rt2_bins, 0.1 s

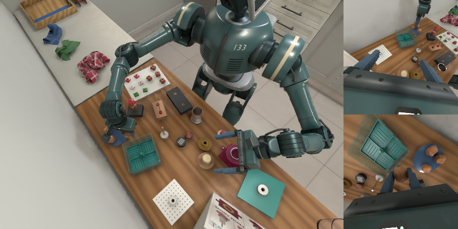R 581 -185 145, 0 0 -100, 39 -92 0, 35. L 479 188 268, 43 -71 -56, -88 -46 -10, 110. Base. Camera 688 193 866, -35 -33 -88, -58 81 -7

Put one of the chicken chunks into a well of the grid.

0 127 143 122 128 128 119 183 128 128 128 128 128 128 0 128 128 128
